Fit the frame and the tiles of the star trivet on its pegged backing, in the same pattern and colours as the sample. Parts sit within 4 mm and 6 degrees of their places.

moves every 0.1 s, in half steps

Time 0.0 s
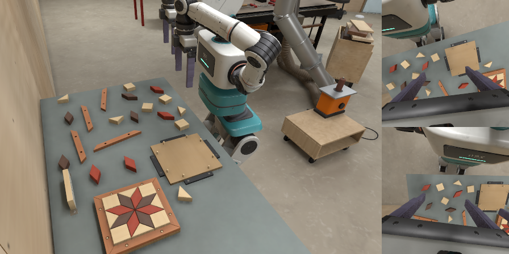C538 R479624554500600500533500406128e478572628 L496627488500600500533500406128e555579445

hold
B500500502
B500500509
B499500517
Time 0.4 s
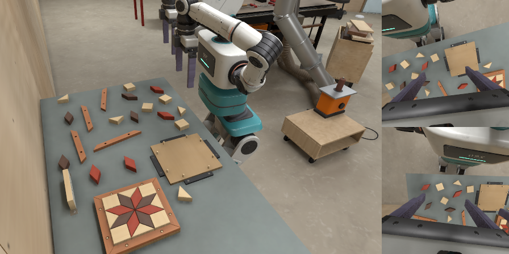C538 R479624552500600500535500406128e478572627 L498627487500600500535500406128e556579445

B499500526
B498500534
L501500498 B498500542
R501500498 B498500549
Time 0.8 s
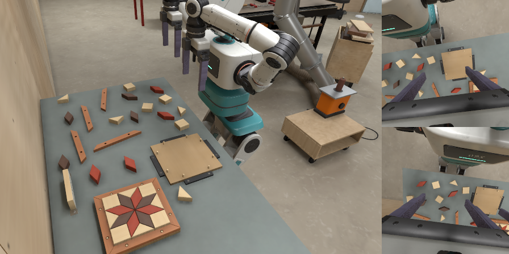C538 R481624544500600500545500411128e472572619 L507627481500600500545500411128e568579446

B498500555
B497500561
B497500566
B497500571
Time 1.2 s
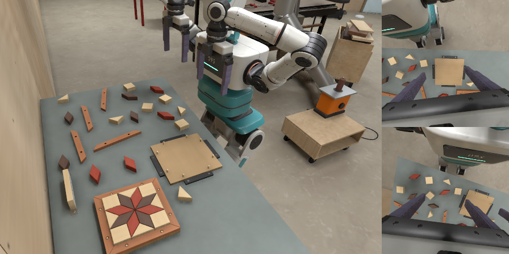C538 R487624530500600500562500421128e464572603 L525627474500600500562500421128e591579451

B496499575
B496499577
L502500501 B497500578
B497500579
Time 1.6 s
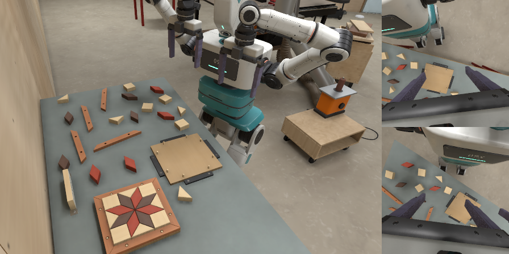C538 R497624516500600500579500439128e458572581 L548627470500600500579500438128e617580463

B496500580
B496500579
B497500577
B497499574
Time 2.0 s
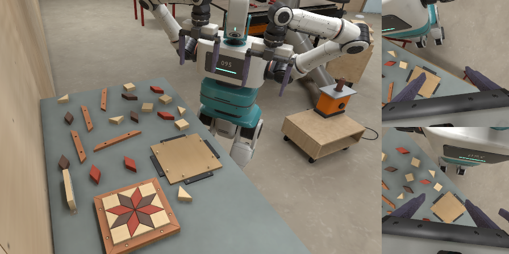C538 R511624504500600500591500460128e457572557 L572627472500600500591500459128e641580482

B497499570
B497500565
B497500560
B497500554
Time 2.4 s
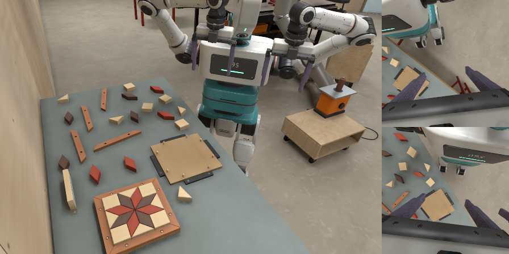C538 R525624497500600500598500478128e461572538 L590627477500600500598500478128e656580502

B498500547
B499500540
L498500499 B499500533
B499500525
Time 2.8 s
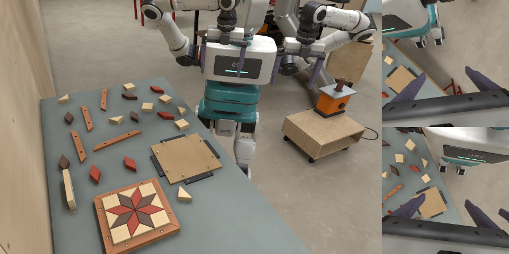C538 R533624494500600500599500490128e466572526 L600627482500600500599500490128e663580516

B499500516
R497500501 B499500507
L498500499
hold
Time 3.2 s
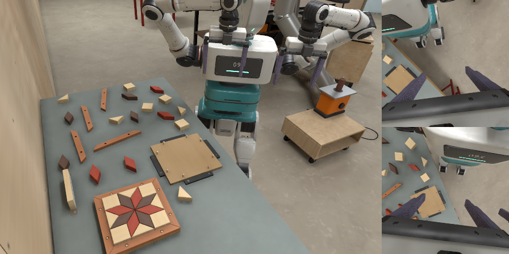C538 R534624494500600500600500492128e467572524 L602627483500600500600500492128e665579519

hold
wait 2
R498500499
R496498495499502497500
R491498492500506496500
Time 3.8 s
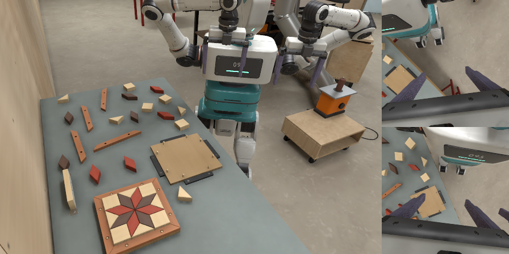C538 R534624494501600500600499491128e466572524 L602627483500600500600500492128e665579519

R485496486500508493500e477516495
R479496480499510490500e468522492
R471496475500514488500e461528495
R463496472500518486500e454534498
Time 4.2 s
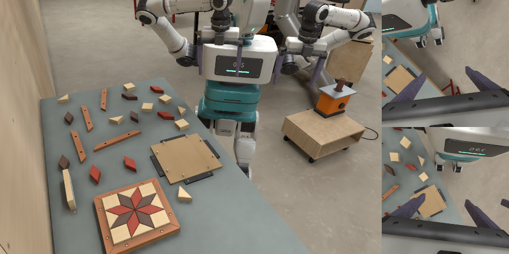C538 R529623490508600500598492483128e459577523 L602627483500600500600500492128e665579519

R455496467498522485500e448540501
R445500463501526484500e443548500
R437506461502530482500e440556505
R428510457500534481500e438560513
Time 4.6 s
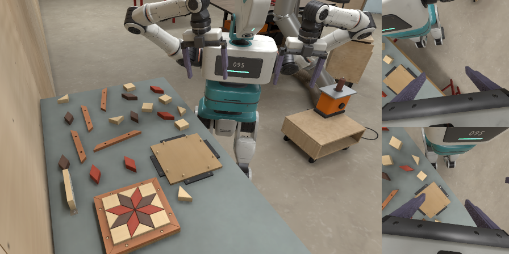C538 R517623482521598497591479464128e446587523 L602627483500600500600500492128e665580519

R416516457503540480500e436566519
R406524462504544482500e438572527
R396534466504546482500e441574538
R386542471506550483500e444576548
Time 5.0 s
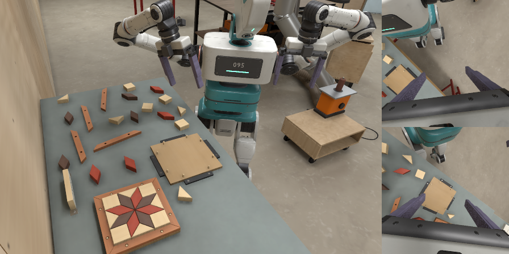C538 R497629473534594490570468436128e432603530 L602627483500600500600500492128e665580519

R377550482508554484500e450580554
R369558494510556487500e457578565
R365566508512560489500e465572575
R364570521514562490500e473570582
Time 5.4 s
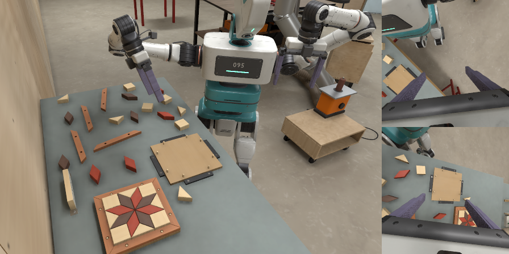C538 R468641471539590481532468411128e422621544 L602627483500600500600500492128e665580519

R361574538516562493500
R362578555517564496500
R365578574520566498500
R369576590524568499500
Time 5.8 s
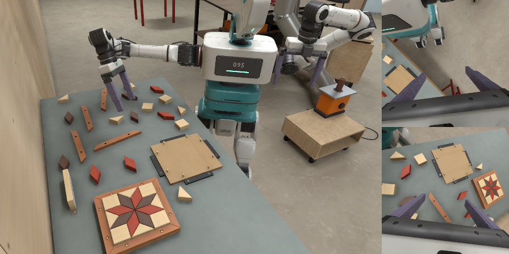C538 R437659483532591475483480404128e420633565 L602627483500600500600500492128e665579519

R374570603523568500500e515524594
R386562615524566503500e522510594
R398550625525562506500e528502591
R411540628525558506500
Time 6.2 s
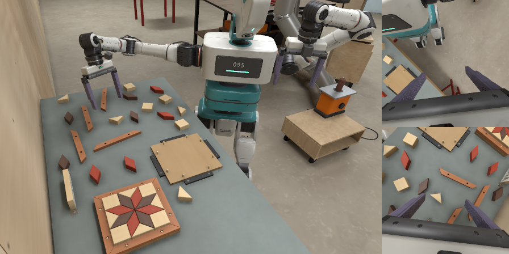C538 R411673508519596479437496423128e425637586 L602627483500600500600500492128e665579519

R424530629524556508500
R436522625521550508500
R449512616520544510500
R459506607518540509500
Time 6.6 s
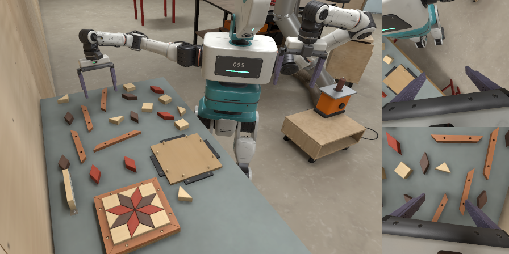C538 R396678536508599489412502453128e433636601 L602627483500600500600500492128e665579519

R470502594516534508500
R477498578513528506500
R484496560510520506500
R490496543507514504500
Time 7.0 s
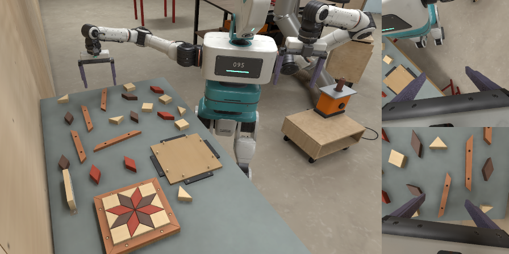C538 R390677554501600498404500474128e438633608 L602627483500600500600500492128e665579519

R494498525503508502500
hold
R499500502
hold
hold
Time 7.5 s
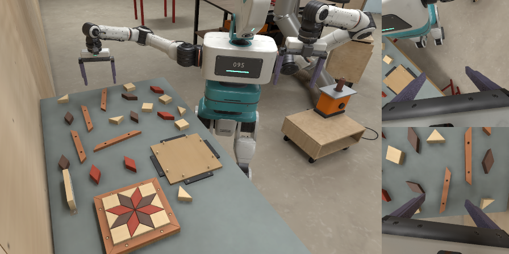C538 R390677558500600500403500477128e439632610 L602627483500600500600500492128e665579519

R501510498502500501460e502486501
R501522498502500501460e506484506
R502534501500500500460e506488506
R500544500e506494506
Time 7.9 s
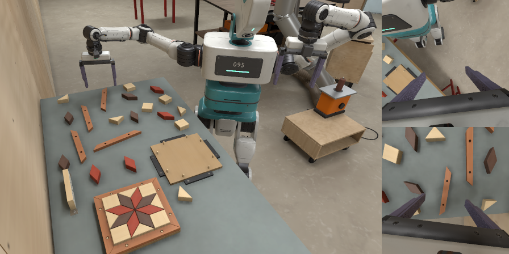C538 R390682558500600501403500477120e440630611 L602627483500600500600500492128e665579519

R500552500500502500460e504508505
R500556500500502500460
R499552502500500500460
R502546501
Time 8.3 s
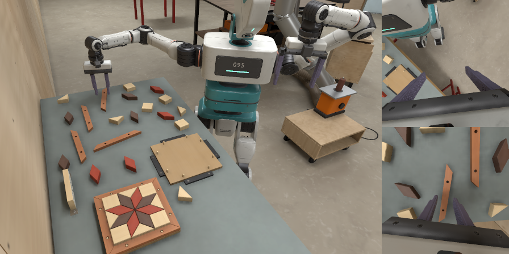C538 R390693558500600501402500478040e441632612 L602627483500600500600500492128e665579519

R502536501
R500528500
R500522500
R500514500
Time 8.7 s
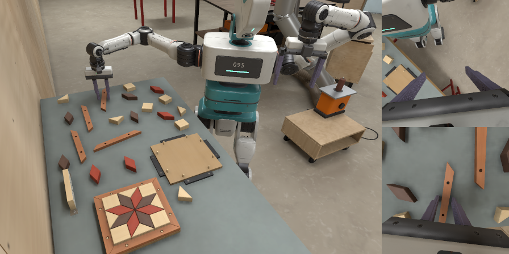C538 R390700558500600501402500478040e441633612 L602627483500600500600500492128e665579519

R500506500
R500502500
hold
R500500500500500500473
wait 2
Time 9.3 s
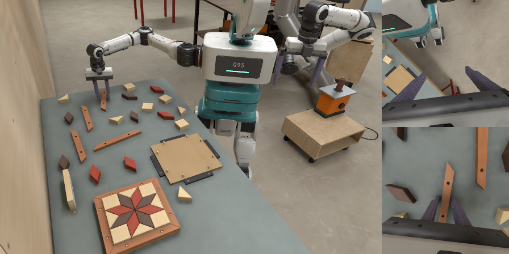C538 R390701558500600501402500478040e441633612 L602627483500600500600500492128e665579519

hold
hold
hold
hold
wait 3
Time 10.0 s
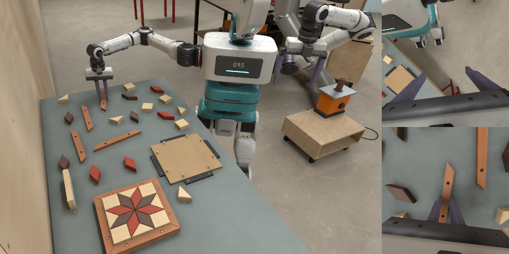C538 R390701558500600501402500478023e441633612 L602627483500600500600500492128e665579519

R501484498
R504466493e500498500
R515446476500498500500e493494493 Le500500500
R527434456e486488484
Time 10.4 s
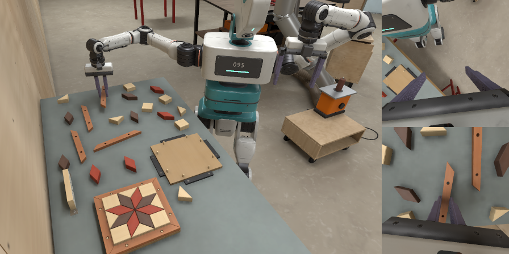C538 R392692554500600501403500477023e441632612 L602627483500600500600500492128e665579519

R548450434501496498500e478490475
R563474414500494500500e474498470
R574492404500494500500
R582498403
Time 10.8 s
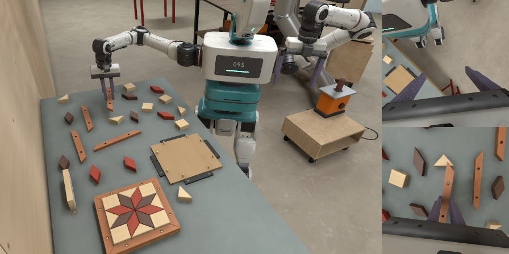C538 R407687535499600501404500474023e435630605 L602627483500600500600500492128e665579519

R586500403498496499500
R590502405498494499500e462506436
R595500408498494499500e461512426
R597500412499494497500
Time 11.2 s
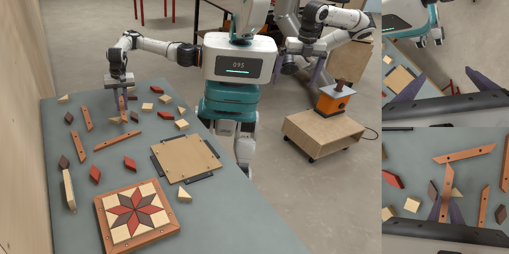C538 R428687514499600501405500470023e427631590 L602627483500600500600500492128e665579519

R599500416499494497500
R605500419498496499500
R608500421498496499500
R610500425498494499500
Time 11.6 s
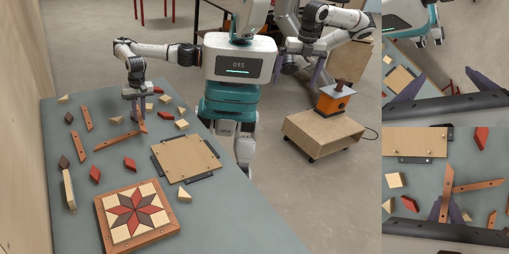C538 R451687496499600501406500466023e420632566 L602627483500600500600500492128e665579519

R612500430498494499500
R611500435498496499500
R615500437499496497500e525506369
R617500441499494497500e537498372
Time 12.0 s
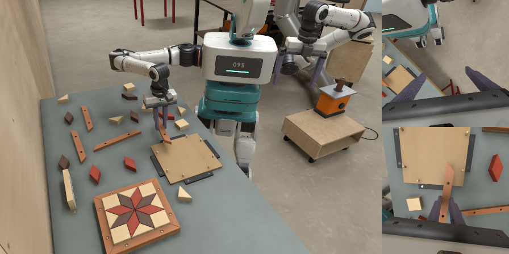C538 R477687482500600501407500462023e423635537 L602627483500600500600500492128e665579519

R615500447498494499500
R617500453498494499500
R619500456498494499500
R616500461498494499500
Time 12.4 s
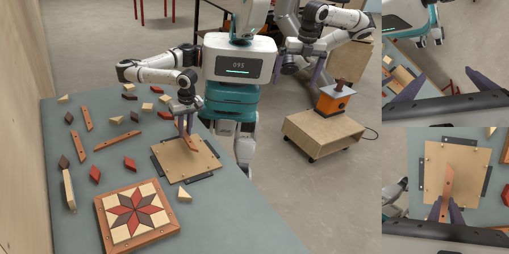C538 R503687472499600501409500458023e437635510 L602627483500600500600500492128e665580519

R610500467
R600504472498496499500
R578518480
R552530488499496497500
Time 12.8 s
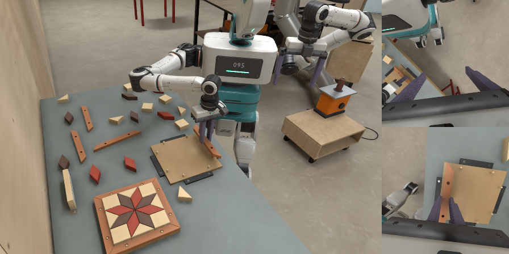C538 R523690467499600501410500456023e453635495 L602627483500600500600500492128e665579519

R526532495
R508524498
R501514498
hold
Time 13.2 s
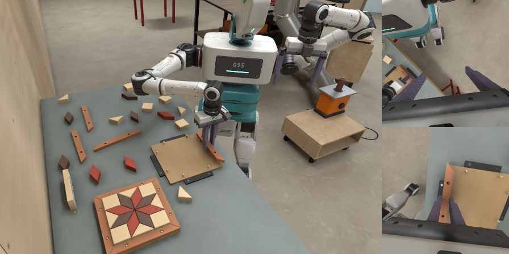C538 R525695466500600501411501455023e456638494 L602627483500600500600500492128e665580519

hold
hold
R497500501
R493502503499500502500
R492506502
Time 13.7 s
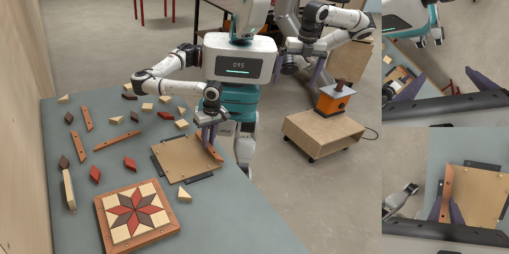C538 R524695466500600500411500455023e455638494 L602627483500600500600500492128e665580519

R496508500
R500510500
R500512500
R500512500
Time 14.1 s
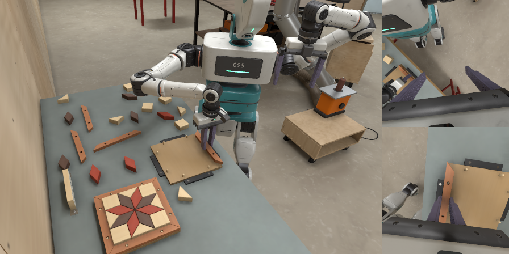C538 R524697466500600500411500455023e455639494 L602627483500600500600500492128e665580519

R500510500
R500510500
R500508500
R500506500500500500510
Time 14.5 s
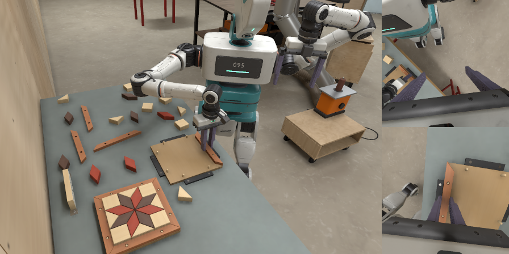C538 R524699466500600500411500455023e455640494 L602627483500600500600500492128e665580519

R500506500500500500506
hold
hold
hold
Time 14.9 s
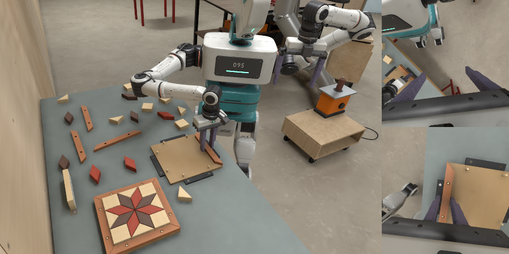C538 R524699466500600501411500455029e455640494 L602627483500600500600500492128e665580519

hold
hold
hold
R500484500
R500466500500500500511
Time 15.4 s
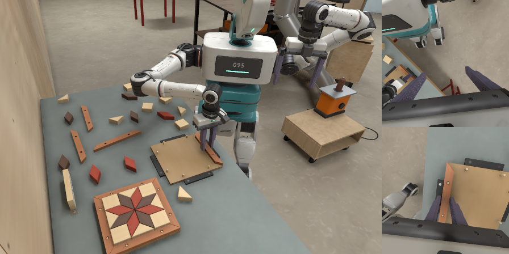C538 R523697466500600500411500455029e455640494 L602627483500600500600500492128e665580519

R494450501
R482444506
R457460516
R430482525
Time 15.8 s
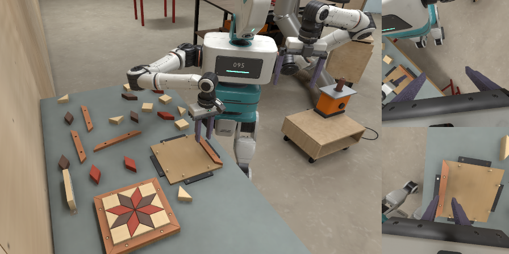C538 R517687469500600500411500455040e451635497 L602627483500600500600500492128e665580519

R404494532
R385498541e412494592
R375500545
R374500544
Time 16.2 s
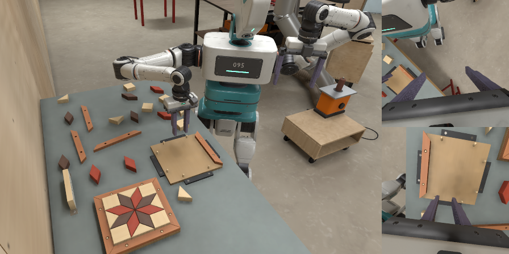C538 R491687478500600500411500455040e432634516 L602627483500600500600500492128e665580519

R373502546
R371500545
R371500545
R372500543
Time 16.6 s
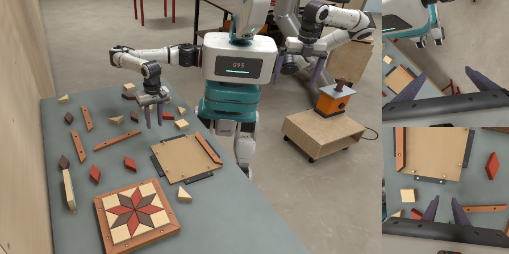C538 R462687487501600500411501455040e421634545 L602627483500600500600500492128e665580519

R372500543
R371500545
R373500546
R374500544
